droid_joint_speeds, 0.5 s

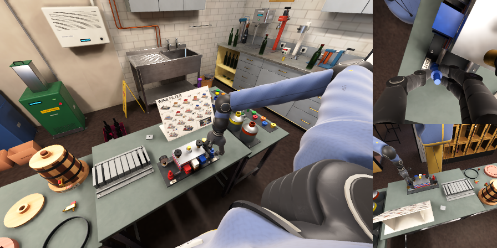R joints 102 75 -125 130 -68 -15 122, 499 -451 68, 5 0 -100, 94 34 4, 13, tips 0 -18 176, 15 17 177, -15 18 178. Torso joints 797. Base. Camera 127 -50 779, 65 -36 -67, -49 -87 0

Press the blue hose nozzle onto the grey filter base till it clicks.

[-0.14, 0.00, 0.09, -0.04, 0.03, -0.04, -0.03, 1.00, 0.000, 0.019, -0.014, 0.000, -0.015, -0.008, 0.000, -0.014, -0.008, -0.001, 0.000, 0.000, 0.000]
